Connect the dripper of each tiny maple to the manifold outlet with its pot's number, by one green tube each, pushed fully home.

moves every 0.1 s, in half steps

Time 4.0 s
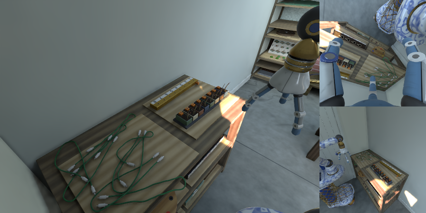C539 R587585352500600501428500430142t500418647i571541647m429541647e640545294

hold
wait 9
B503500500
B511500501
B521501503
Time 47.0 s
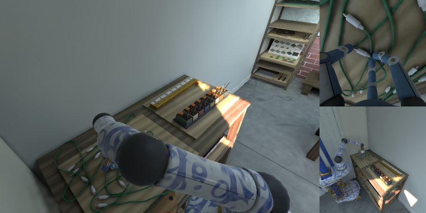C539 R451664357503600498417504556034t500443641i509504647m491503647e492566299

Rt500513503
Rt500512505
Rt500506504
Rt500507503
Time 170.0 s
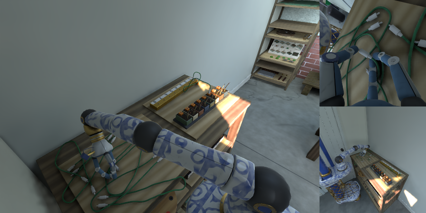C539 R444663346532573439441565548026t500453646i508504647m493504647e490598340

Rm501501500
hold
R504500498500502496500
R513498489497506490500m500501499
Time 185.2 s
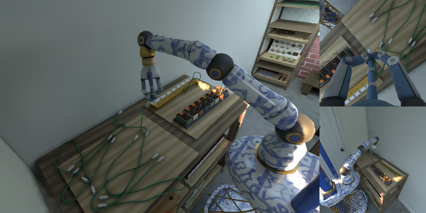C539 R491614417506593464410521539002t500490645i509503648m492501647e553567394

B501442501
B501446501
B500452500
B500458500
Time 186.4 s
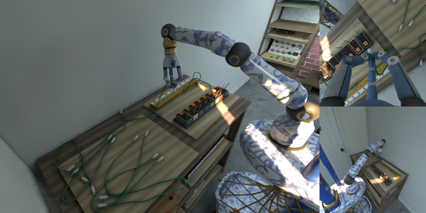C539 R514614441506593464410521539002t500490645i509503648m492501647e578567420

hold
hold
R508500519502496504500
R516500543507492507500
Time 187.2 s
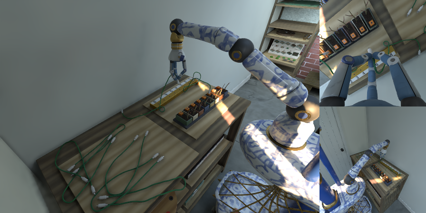C539 R522614463499597475404506528002t500490645i509503648m492501647e583565426

R542498613519480516500t500505498i485493492m514495492
R542500613521482514500t500506497i484493490m515494491
R542502611521482514500t500507497i482492490m517494490
R541504609521480514500
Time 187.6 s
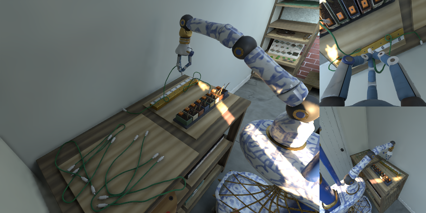C539 R529614484492599487402494516002t500490645i509503648m492501647e590565434

R539516607521480512500
R535536603521482510500i482491489
R527570586517486509500
R517596561513490507500
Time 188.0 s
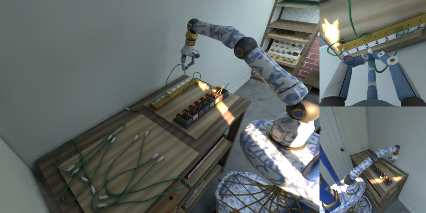C539 R537625507484599500401484501001t500490645i509503648m492501647e595569441

R509608535508496503500
R503600516506498501500
R501572506
R500544502
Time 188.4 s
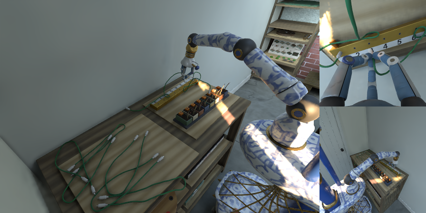C539 R538642511483599502401483498001t500490645i509503648m492501647e595571443

R500522500t500505497i484493490m515494491
R502510498t500504498i486494492m513496493
R500504500
hold
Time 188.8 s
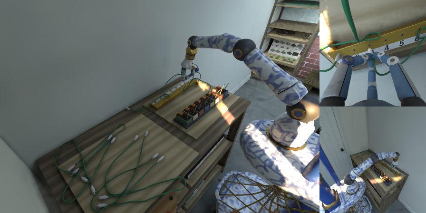C539 R538646511483598503401483498002t500490645i509503648m492501647e595571443

hold
hold
R499510494500500502500
R499520492
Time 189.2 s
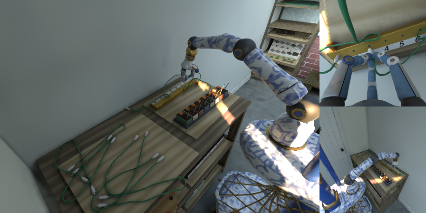C539 R538647511482598503402482498002t500490645i509503648m492501647e595571443

R499520494
R498512500
R496508502
R496506504
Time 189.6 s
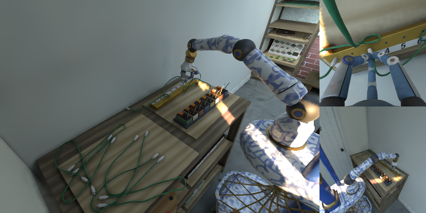C539 R537650511482598503402482498002t500490645i509503648m492501647e595572443

R498508504
R498508502t500505498i485493491m515495492
R500508500499500494500t500506497i483492490m516494491
R504510498501500486500i482491489m517493490
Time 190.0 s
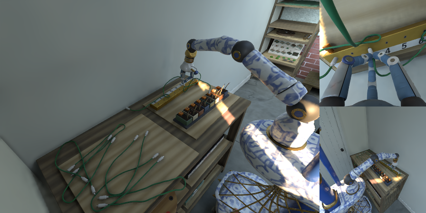C539 R537650511485599503401485498001t500491644i509504648m492502647e594574444

R506510498500500482500t500506497
R506510498500500482500
R506510499501500488500
R506510498501500492500
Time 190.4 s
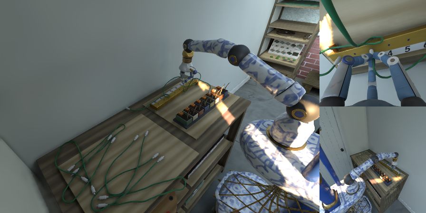C539 R538650510494600504400494498001t500491644i508504648m492502647e590578443

hold
R502510500
hold
hold
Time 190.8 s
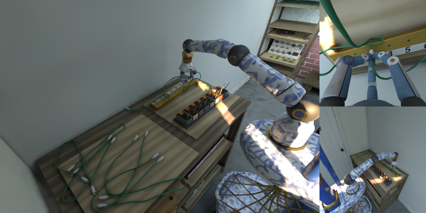C539 R538650510495600504400495498001t500491644i508504648m492502647e590578443

R504514502
R506520503
R506526503
R504528502
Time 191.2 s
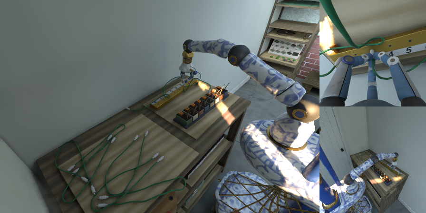C539 R539651510495600504400495498001t500491644i508504648m492502647e590578443

R502532502
R502534502
hold
R502528502
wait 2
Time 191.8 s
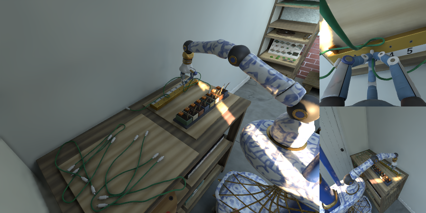C539 R539652510495600505400495498001t500491644i508504647m492501647e590578443

R502512502
R500498500
R500494500
R502492500
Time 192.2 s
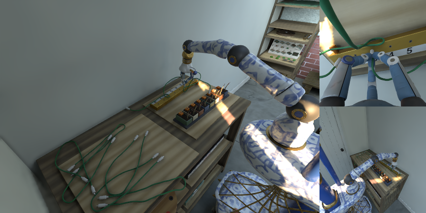C539 R539652510496600504400496498002t500490645i509503648m492501647e590578443

R502492500t500504498i486494492m513496493
Rt500505498i485493491m514495492
Rt500506497i483492490m516494491
Rt500507497i482491489m517494490
Ri482492489
R500498500t500500498i491497493m508499494
R500500500t500487501i507506498m492508499
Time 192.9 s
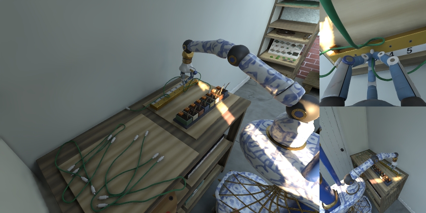C539 R539652510496600504400496498002t500490645i509503648m492501647e590578443

Rt500479502i518512499m481514500
R502496498t500481502i520513500m479515500
R500496500t500489501i514509501m485509501
R500490500i506504500
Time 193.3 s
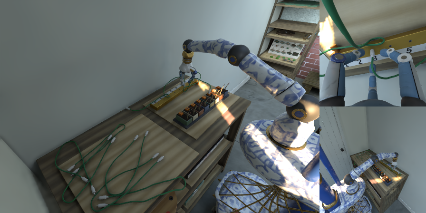C539 R539651510496600504400496498041t500470647i525514647m476514646e590578443

R500472500m498501500
R502450498
R505420494
R509398489
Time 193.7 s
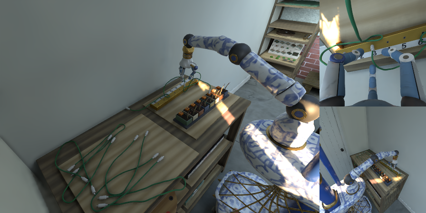C539 R539643510496600504400496498048t500468647i528516647m472516647e591575442

R515392483
R516402479
R514426481
R511454487
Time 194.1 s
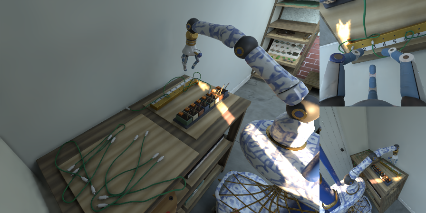C539 R542620506495600504400496498048t500468647i528516647m472516647e594567439

R505480494
hold
R500500500
hold
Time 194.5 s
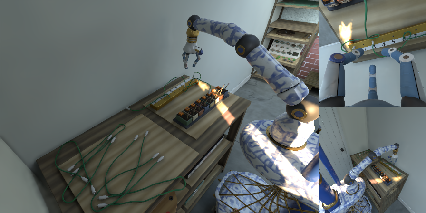C539 R543618506496600504400496498048t500468647i528516647m472516647e595566439

B500501500
B500507500
B500519500
B500531500
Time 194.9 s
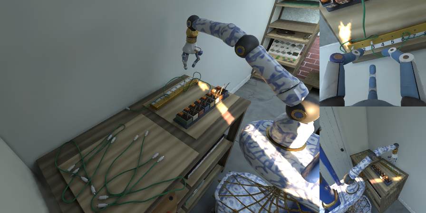C539 R541618504496600504400496498048t500468647i528516647m472516647e592566436

B500540500
B500544500
B500543500
B500537500
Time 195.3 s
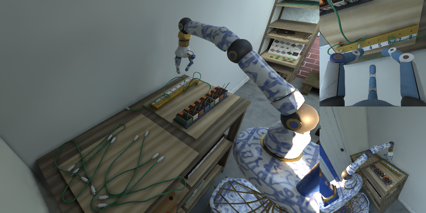C539 R530618492496600504400496498048t500468647i528516647m472516647e580566424

B500526500
B500513500
hold
hold
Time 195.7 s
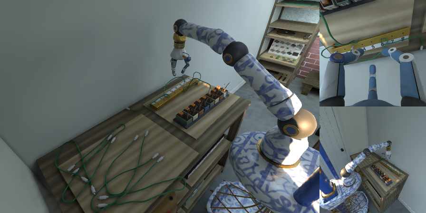C539 R523618485496600504400496498048t500468647i528516647m472516647e575566418

hold
hold
hold
hold
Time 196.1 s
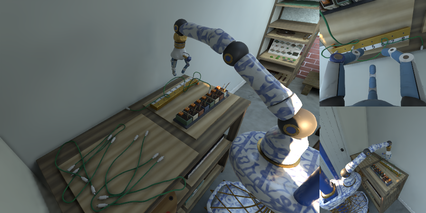C539 R524618485496600504400496498048t500468647i528516647m472516647e575566419

R487500493502488502500
R475500486506472503500
R458498479510456505500
R448500474513442507500
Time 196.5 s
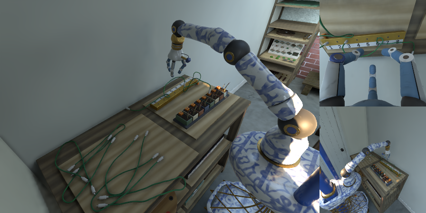C539 R517618482492599508404494474048t500468647i528516647m472516647e575563416

R437500469515434507500
R433500466518430504500
R431500466520428504500
R431500466522428504500
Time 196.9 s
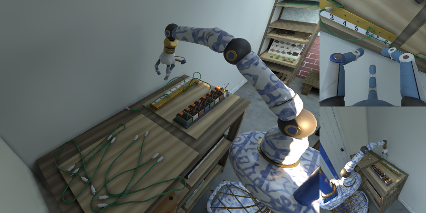C539 R502618475482597514430498429048t500468647i528516647m472516647e573560411

R433500468524430504500
R433498466526430502500
R433498466528430500500
R431500466530432497500
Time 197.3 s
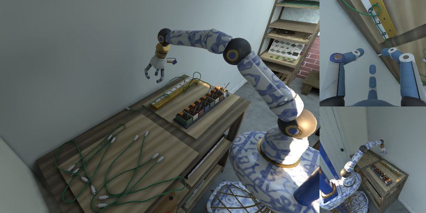C539 R488618468473594521474514405048t500468647i528516647m472516647e571559407

R433504466532434497500
R433508466532434497500
R435520467534436495500
R435538469534438495500
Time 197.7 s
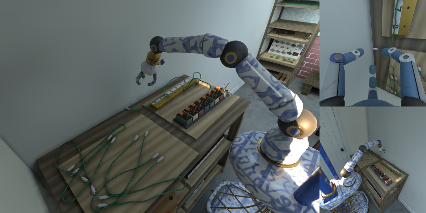C539 R475620462465590528515534407048t500468647i528516647m472516647e567560403

R441560471532444493500
R448578474530450493500
R454592478528458496500
R460602479526464496500
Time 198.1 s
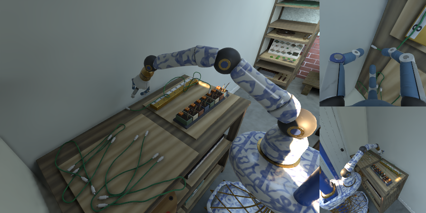C539 R462638456457584533551553432048t500468647i528516647m472516647e561565402

R464598483522468496500
R471586486520474496500
R481564490514482497500
R487542493508488497500
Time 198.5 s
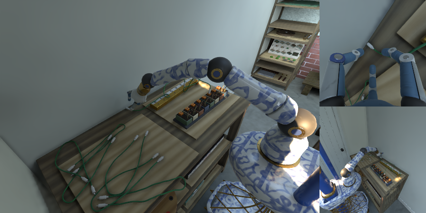C539 R456654454454581535563558449048t500468647i528516647m472516647e556574401

R494518499504494500500
hold
hold
hold
R500500500
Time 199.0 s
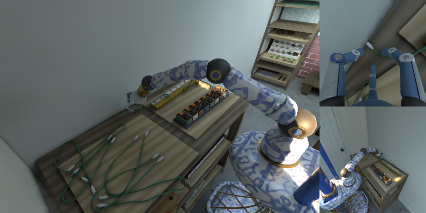C539 R456655453453581536564559451048t500468647i528516647m472516647e555575401

Rt500492500i497498501m503499501
hold
Rt500492500m503498501
Rt500492500i497498501m503498501
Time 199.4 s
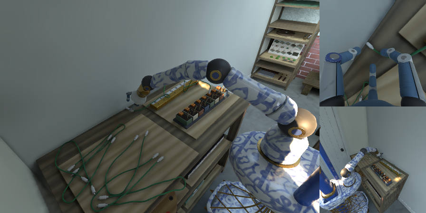C539 R456655453453581536564559451050t500459647i525515648m475515648e555575401

Rt500493500i497498501m503498501
Ri497498501m503498501
Ri496498500m504498500
Ri495497499m505497499
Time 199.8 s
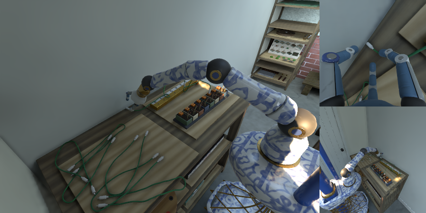C539 R456655453453581536564559451048t500453647i522512648m478512649e555575401

Ri495497499m505497499
Ri495497499m505497499
Ri495497499m505497499
Ri496498499m505498499
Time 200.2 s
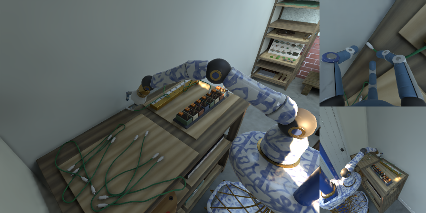C539 R456655453453581536564559451039t500453647i516509647m484509647e555575401

hold
R506506501500494498500
R514518503498484496500
R520532504498476496500
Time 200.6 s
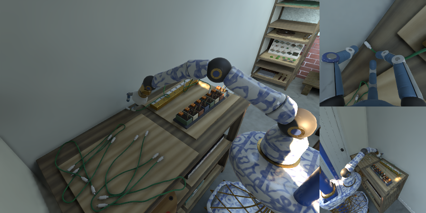C539 R457658454452582532569557455036t500453647i514508647m487508647e556575403

R520542504498474496500
R514542501498480498500
R508536499498490500500
R502522500e503514516
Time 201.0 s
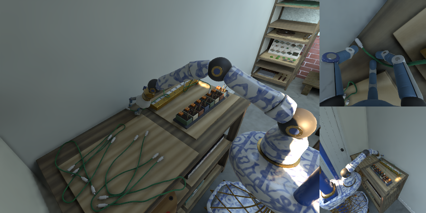C539 R460666454450583525574556463035t500453647i514508647m487508646e559578410

R500510500
Rm499500501
Ri499501501m498501501
Ri499502502m497503502
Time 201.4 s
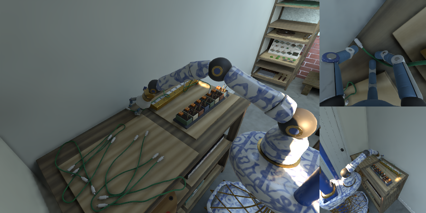C539 R460666454450583525574556463034t500453647i513507646m487506646e560579411

Ri500503502m497504502
Ri501504502m496505502
Ri502506502m496506502
Ri492499501m508499502
Ri487496500m514495500
Ri487495499
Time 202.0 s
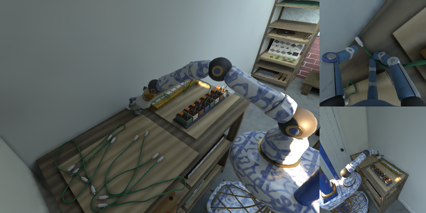C539 R460666454450583525574556463027t500453647i508504649m491504649e560578411

Ri485494496
Ri486495493
Ri490500493
Ri503504498
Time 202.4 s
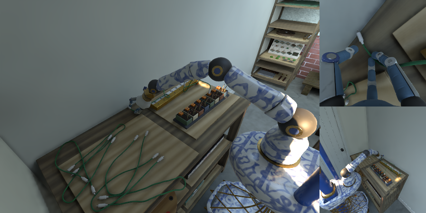C539 R460666454449583525574556463026t500453647i508501649m492501649e560579411

Ri500503497
hold
hold
hold
Ri501506499m489506501
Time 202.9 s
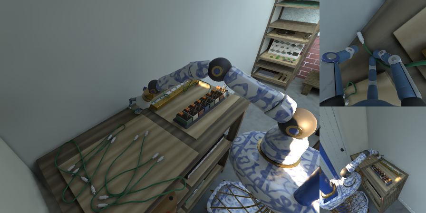C539 R460666454449583525574556463027t500453647i513502648m495502648e560579411

Rm488507500
Rm488507500
Ri502506500m485509501
Ri503508500m487509504
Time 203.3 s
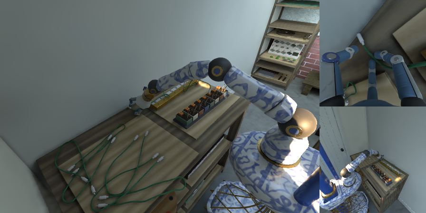C539 R460666454449583525574556463033t500453647i512506646m487505646e560579411

Ri503509501m491508506
Ri504508502m505502504
Ri504505503m515498500
Ri503501503m516499499
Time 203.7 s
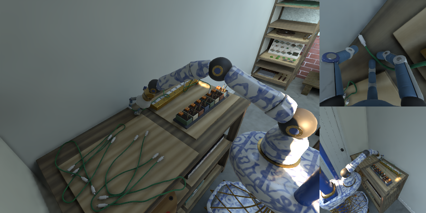C539 R460666454449582525574557463036t500453647i515511646m488506649e560578411

Ri498496501m501500500
Ri498494501m492500501
Ri498494501m486501501
Rm484504501
